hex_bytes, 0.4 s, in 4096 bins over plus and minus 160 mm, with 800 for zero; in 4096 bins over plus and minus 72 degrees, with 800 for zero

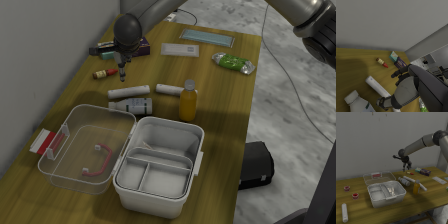R -99 687 986, 1 100 0, -19 1 98, 39, tips 13 4 104, 12 75 105, 5 37 62, -8 34 56. Camera 801, 3 64 76, 100 -4 0

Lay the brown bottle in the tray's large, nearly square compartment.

918C3F9C17FB7F66EA829800800800800800800800800800800800800
